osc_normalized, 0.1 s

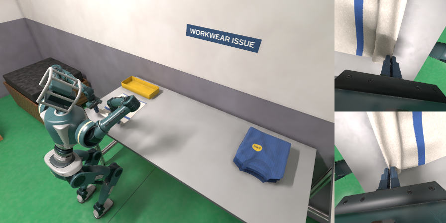R 344 -104 840, 7 -1 -100, 100 -1 7, 5. L 332 148 838, 9 0 -100, -100 0 -9, 4. Base. Camera -340 -1067 1923, 62 43 -66, 58 -82 0

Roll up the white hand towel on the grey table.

[0.019, 0.002, 0.011, 0.007, 0.065, 0.012, 0.90, 0.020, 0.001, 0.015, -0.010, 0.056, 0.001, 0.96, 0.000, 0.000, 0.000]
